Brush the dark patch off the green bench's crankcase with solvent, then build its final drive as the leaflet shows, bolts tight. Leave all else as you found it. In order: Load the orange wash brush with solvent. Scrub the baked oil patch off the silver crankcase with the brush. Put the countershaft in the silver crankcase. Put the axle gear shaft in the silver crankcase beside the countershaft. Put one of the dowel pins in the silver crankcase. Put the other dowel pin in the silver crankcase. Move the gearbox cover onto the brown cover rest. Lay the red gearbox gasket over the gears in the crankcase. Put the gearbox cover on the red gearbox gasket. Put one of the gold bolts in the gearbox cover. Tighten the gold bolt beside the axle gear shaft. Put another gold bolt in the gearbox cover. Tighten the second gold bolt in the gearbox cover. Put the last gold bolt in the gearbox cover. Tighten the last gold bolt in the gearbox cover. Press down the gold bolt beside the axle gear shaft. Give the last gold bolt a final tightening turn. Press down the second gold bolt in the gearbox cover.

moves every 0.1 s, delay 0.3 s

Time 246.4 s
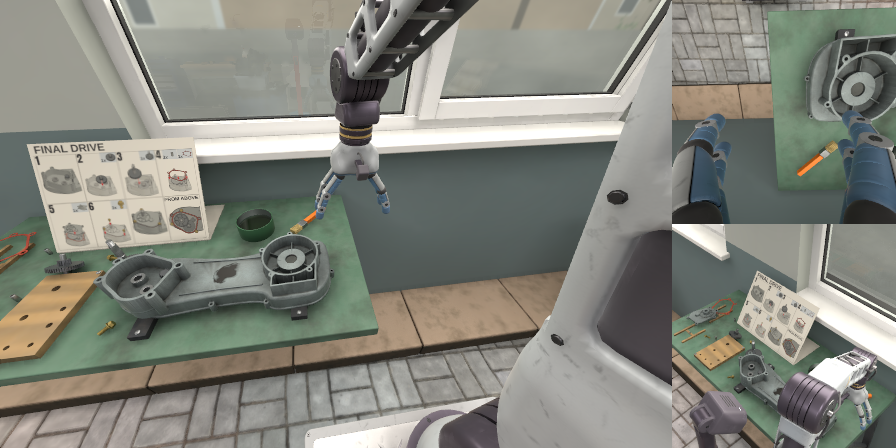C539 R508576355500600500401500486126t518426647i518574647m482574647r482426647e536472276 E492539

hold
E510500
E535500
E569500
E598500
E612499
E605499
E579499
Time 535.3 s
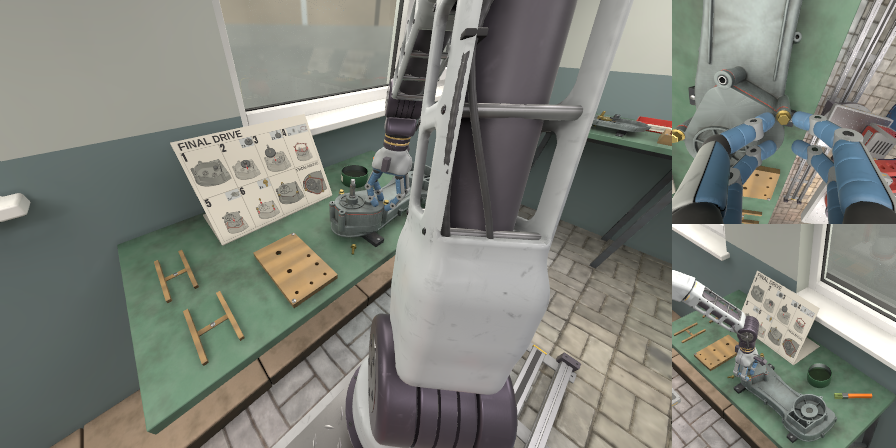C540 R533591381496600491590500456019t518483646i518517647m482516646r482483647e529476309 E461540

R501501499500494500500t500502500i500496500m500496500r500504500
R498500500500516500500t500505498i500491496m500493497r500508496
R496500501500533500500t500505498i500490496m500493497r500508497
R495500502500540500500t500502499i500498499m500500499r500501499
R495500502500538500500t500499501i500502501m500505502r500494503
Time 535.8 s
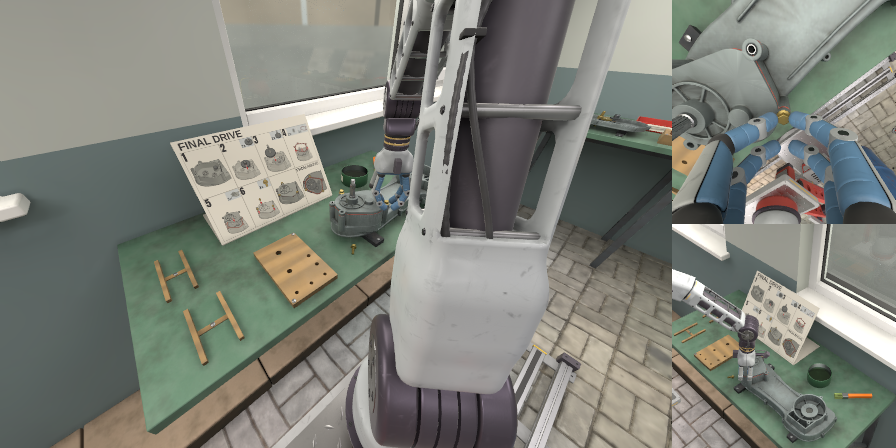C540 R535591380499600491600500495011t518486647i518513647m482511646r482489647e529476309 E461540

R497500501500524500500t500498500i500503501m500506502r500494502
R499500500t500498500i500503500r500494501
Rt500498500m500503500
Rt500497500i500503500m500503500r500496500
Rt500498500i500503500m500503500r500496500
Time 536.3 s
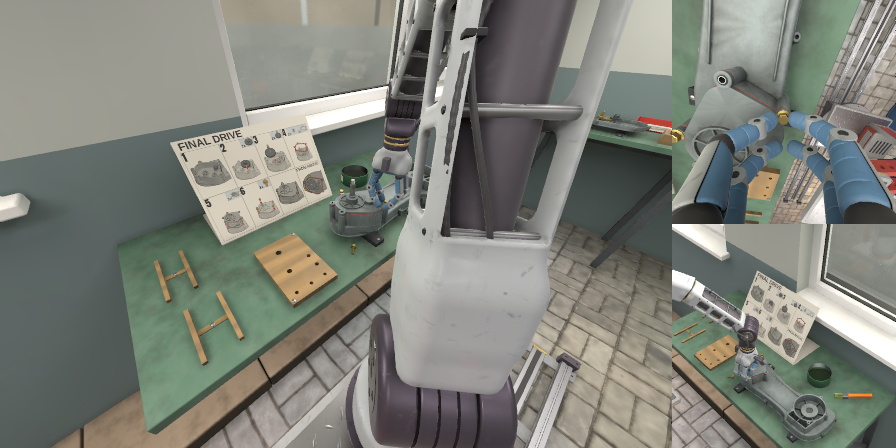C540 R533591381495600492582500442012t518486647i518513647m482511646r482489646e529476309 E461540

Rt500499500
hold
hold
hold
hold
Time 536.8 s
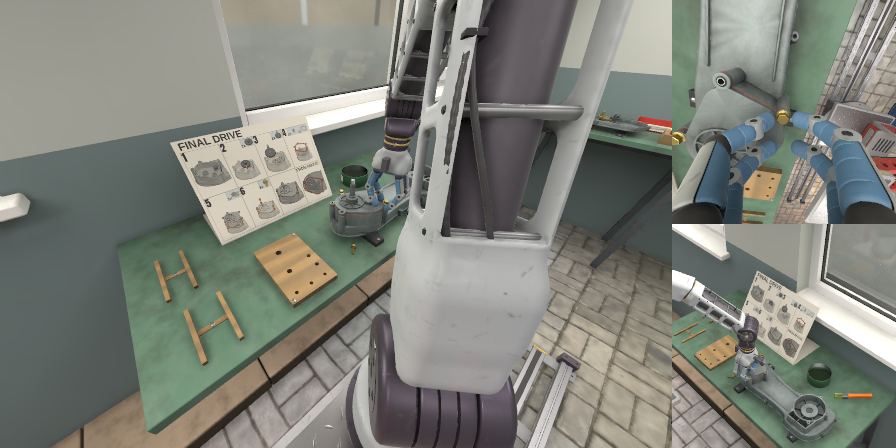C540 R533591381495600492581500442019t518483646i518517647m482516646r482484646e529476309 E461540

R502499499500483500500
R504499498500466500500t500501500i500497499m500499500r500501500
R505500499500460500500t500505500i500494499m500496500r500504500
R505501499499462500500
R504501499499476500500t500505500i500495500m500496500r500505500
R501500500500494500500t500501500i500499500m500500501r500501500
R498500500500516500500t500507497i500491497m500492497r500508497
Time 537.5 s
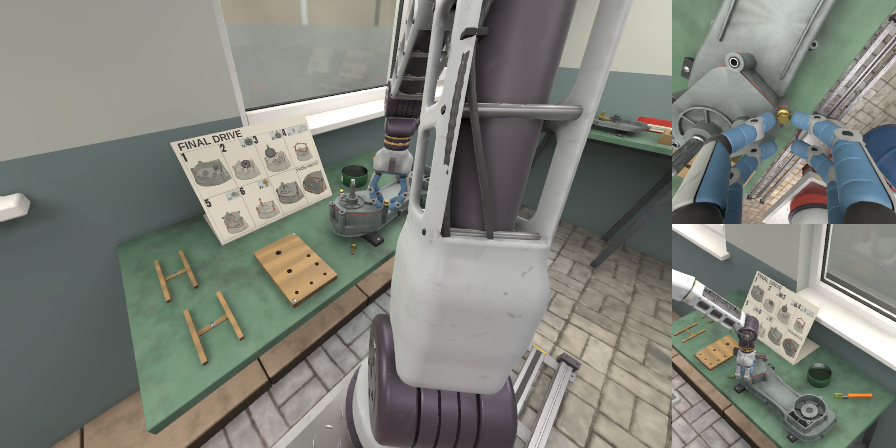C540 R535591380499600490599500485013t518486647i518514646m482515646r482485646e528476309 E461540

R495501501500533500500t500508497i500490496m500491496r500509496
R495501502500540500500t500502499i500497499m500497499r500502499
R495500502500538500500t500498501i500501500m500505502r500495502
R497500501500524500500i500502500m500506502r500493502
Rt500497500i500502500m500506501
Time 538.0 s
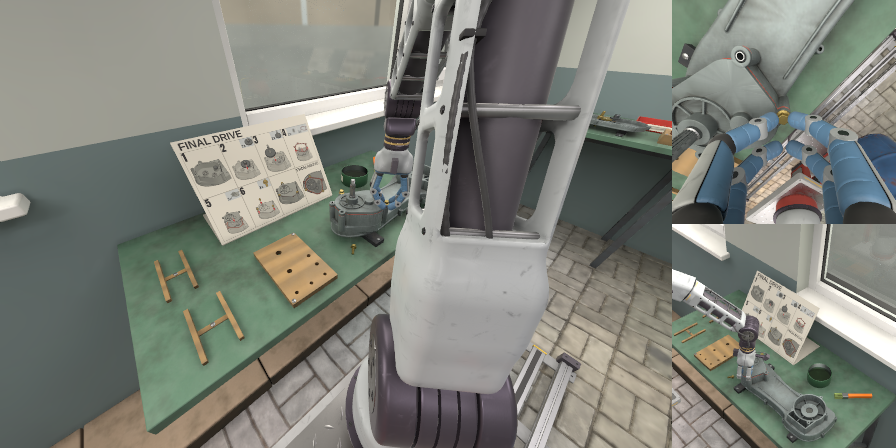C540 R534591381497599490595500467008t518488646i518512646m482507644r482493644e529476309 E461540

R500500500i500502500r500496501
Rt500496500i500503500m500504500r500496500
Rt500498500
Rr500498500
hold
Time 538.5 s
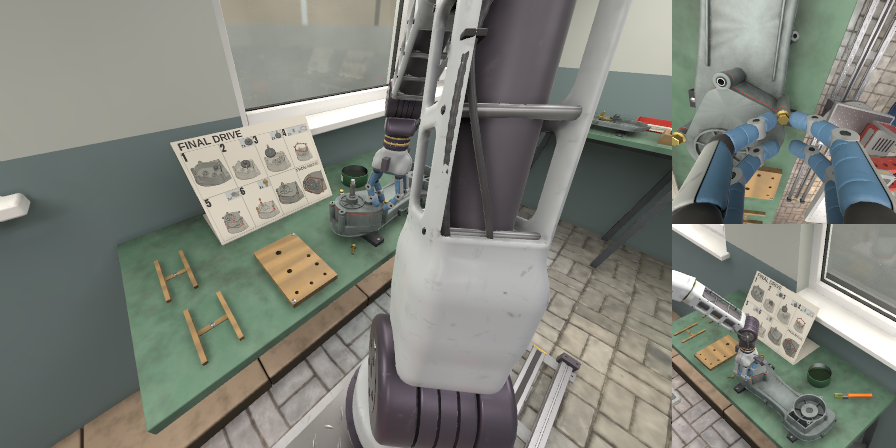C540 R533591381494599492581500442014t518485647i518514646m482513646r482486646e529476309 E461540

Rm500501501
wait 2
R502499499500484500500
R504499498500466500500t500502500i500499501m500498500r500501501
R505500498500459500500t500506500i500496501m500494500r500504501
R505501499500462500500i500495500r500505500
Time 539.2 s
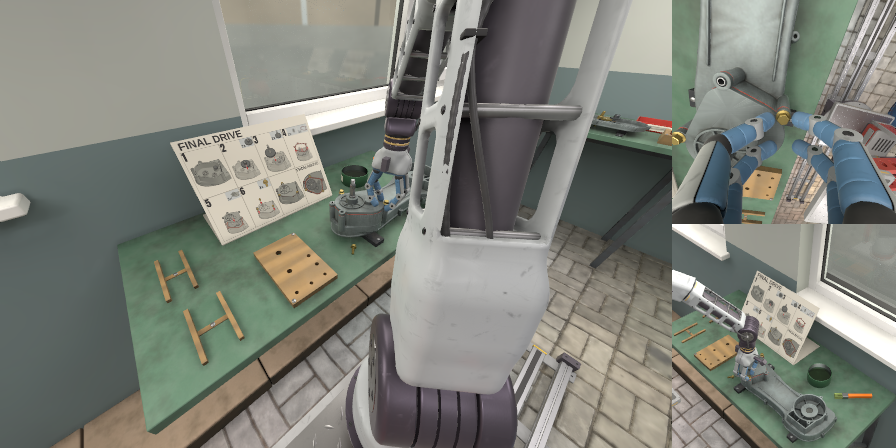C540 R533591381495599491583500444018t518483647i518517646m482517647r482483646e529476309 E461540

R504501499500476500500t500505500i500494500m500495500r500506500
R501501500500494500500t500505498i500492497m500493497r500507497
R498500500500516500500t500512495i500483493m500484493r500516493
R496500501500533500500t500509496i500488495m500489495r500511495
R495500501500540500500t500501500i500497499m500500501r500500501
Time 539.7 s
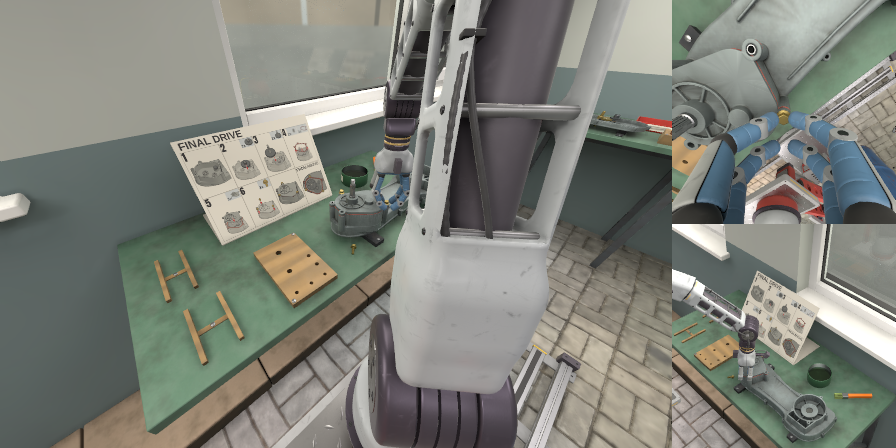C540 R535591380500600490600500499009t518488647i518512647m482511647r482488647e528476309 E461540

R495500501500538500500t500497501i500502501m500506503r500495503
R497500501500524500500i500502501m500506502r500494502
R499501501500509500500t500498500i500502500m500505501r500495501
Rt500498500i500502500m500504500r500496500
R500500500t500497500i500504500m500505500r500496500
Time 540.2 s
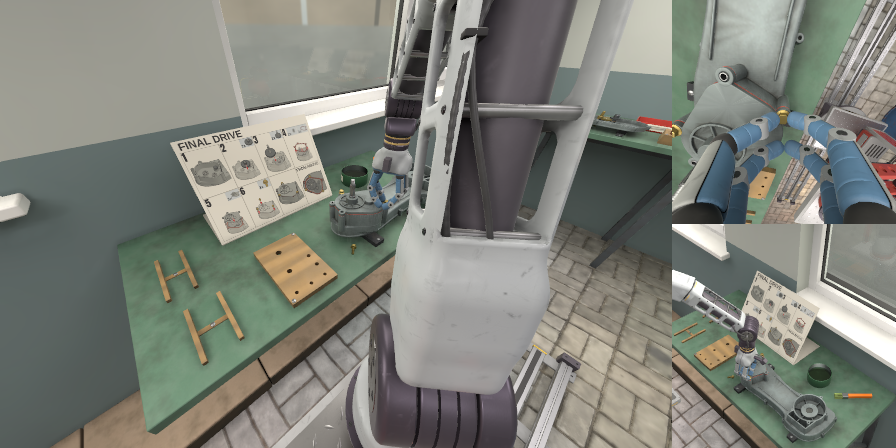C540 R533591381495600492583500444009t518487647i518512647m482509646r482491646e529476309 E461540

Rt500496500i500505500m500506500r500495500
Ri500503500m500504500
Rt500499500
Rr500499500
hold
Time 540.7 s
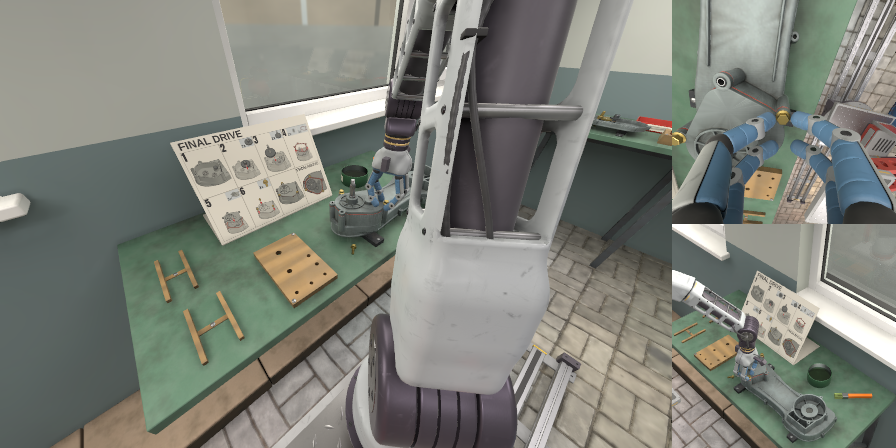C540 R533591381495600492581500442019t518483647i518517647m482517647r482484647e529476309 E461540

hold
R503500499500478500500
R505499498500455500500
R507499498500447500500
R507500499500447500500
R507501501499446500500
R507500502499446499500
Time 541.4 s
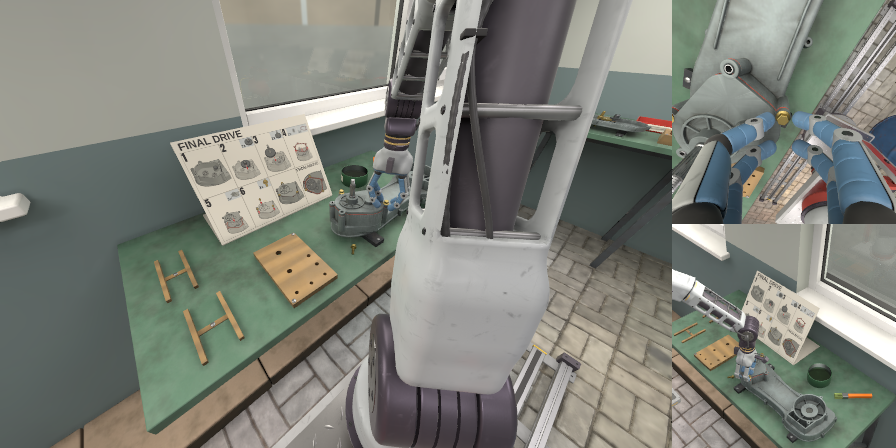C540 R534591380498600491598500480019t518483647i518517647m482517647r482483647e528476309 E461540

R507500504500446499500
R505500505500446500500
R504501506500446500500
R503500506500450500500t500503500i500497500m500498500r500502500
R501500504500469500500t500506500i500493500m500495500r500505500
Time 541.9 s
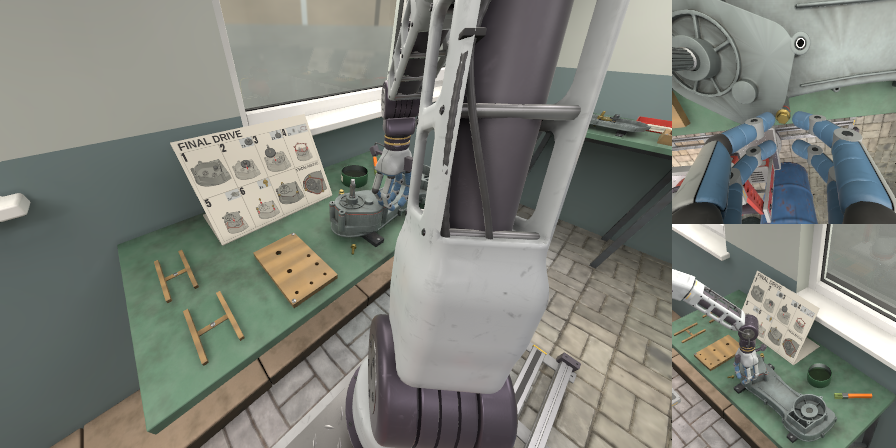C540 R538591381507599492576500565019t518483647i518517647m482517647r482483647e528476309 E461540

R500500501500488500500t500506500m500495500r500505500
R500500500t500505499i500495499m500495500r500505500
Ri500495497m500497498r500503498
Rt500504498i500494497m500497498r500503498
R500500500500503500500
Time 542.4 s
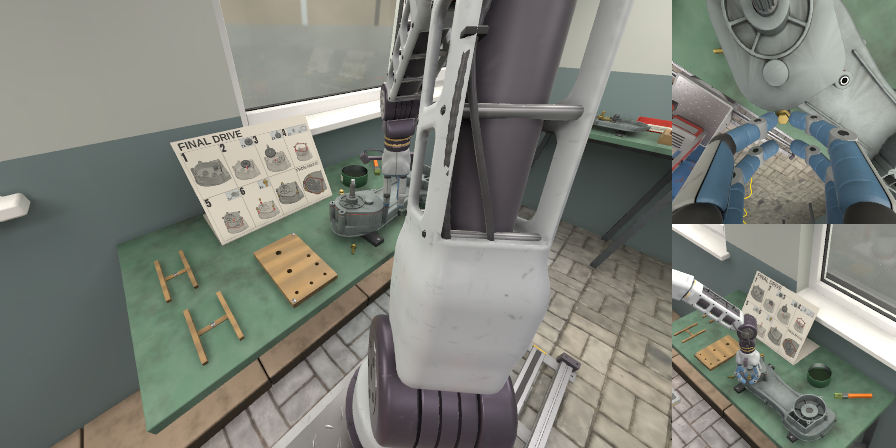C540 R540591384510600498518500598010t518487647i518513648m482513647r482487647e528475308 E461540

R500500498500513500500
R499500497500524500500i500496498
R498500496500529500500
R498500496500530500500
R498500497500530500500t500503499i500496499m500499500r500501500
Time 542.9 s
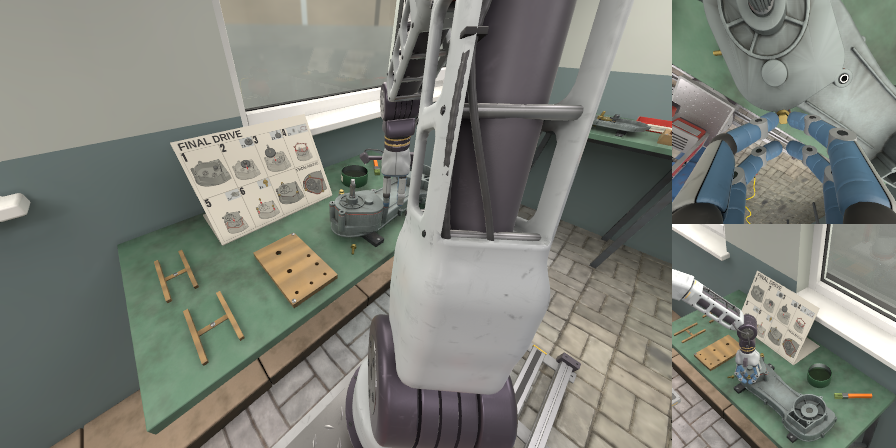C540 R540591383510600497526500597009t518487647i518512647m482510645r482490645e528475308 E461540

R498500497500530500500i500495499
R497501497500529500500
R497501498500529500500
R497501498500530500500
R496501498500530500500
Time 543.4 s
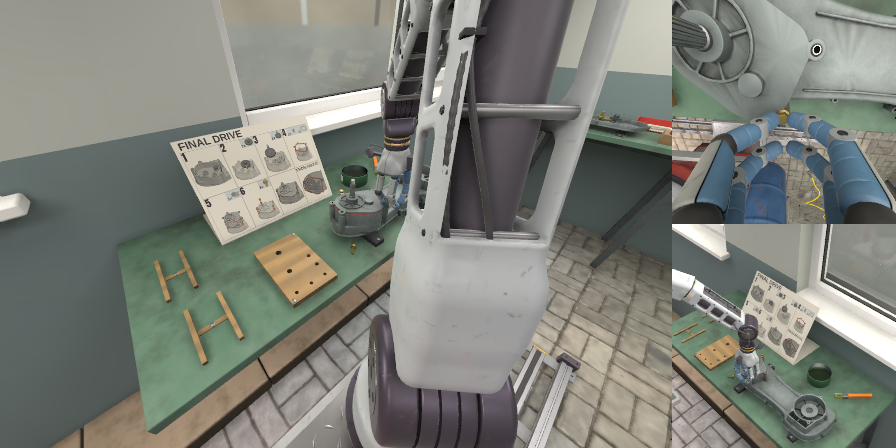C540 R538591381507599493573500569008t518488647i518511646m482509645r482491645e528476309 E461540

R496501499500530500500
R496501500500530500500
R496501500500530500500
R496500500500529501500
R496500501500529501500
